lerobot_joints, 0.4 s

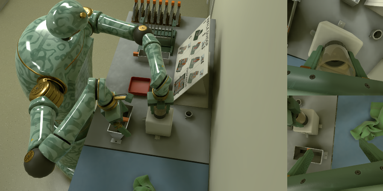R joints 130 72 -85 137 134 -112 -96, 420 -266 291, 40 6 -91, 30 -95 7, 110. L joints 104 -8 -91 63 127 -111 30, 529 -87 135, 0 3 -100, 98 22 1, 57. Torso joints 223. Base. Camera 616 -855 1238, -13 60 -79, 98 18 -2
{"right_j1.pos": 129.7, "right_j2.pos": 71.7, "right_j3.pos": -85.0, "right_j4.pos": 136.7, "right_j5.pos": 133.9, "right_j6.pos": -111.5, "right_j7.pos": -96.1, "right_grip.pos": 100, "left_j1.pos": 104.3, "left_j2.pos": -8.1, "left_j3.pos": -91.1, "left_j4.pos": 63.0, "left_j5.pos": 126.7, "left_j6.pos": -110.7, "left_j7.pos": 29.7, "left_grip.pos": 52, "t1.pos": 223.3, "forward.pos": 0.0, "left.pos": 0.0, "turn_left.pos": 0.0}

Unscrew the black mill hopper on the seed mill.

{"right_j1.pos": 129.6, "right_j2.pos": 71.9, "right_j3.pos": -85.0, "right_j4.pos": 136.6, "right_j5.pos": 133.8, "right_j6.pos": -111.4, "right_j7.pos": -96.5, "right_grip.pos": 100, "left_j1.pos": 111.1, "left_j2.pos": -8.3, "left_j3.pos": -101.4, "left_j4.pos": 64.5, "left_j5.pos": 130.9, "left_j6.pos": -98.6, "left_j7.pos": 81.8, "left_grip.pos": 46, "t1.pos": 223.2, "forward.pos": 0.0, "left.pos": -0.1, "turn_left.pos": 0.0}
